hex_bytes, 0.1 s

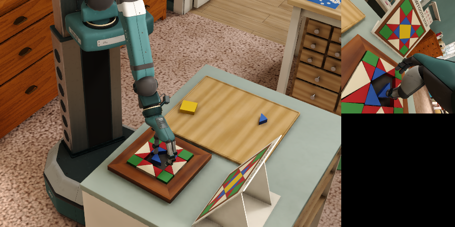R 20 1290 1300, -7 97 -21, 56 -14 -82, 60, tips 15 10 124, 24 85 125, 6 84 125. Base. Camera 1352, 2 65 76, 100 -4 0

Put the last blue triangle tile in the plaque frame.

81A83C8057EB87D8A85A780080080080080080080D802801800800800
